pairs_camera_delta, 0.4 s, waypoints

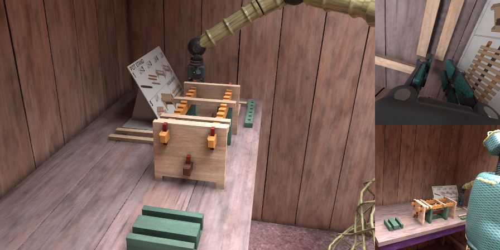R 43 -150 1766, 0 92 40, -98 -9 20, 31. Base. Camera 621, 0 -92 -40

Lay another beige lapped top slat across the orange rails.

position x=+0 y=+26 z=+11 rotation rx=+0.0 ry=+0.0 rz=+0.0
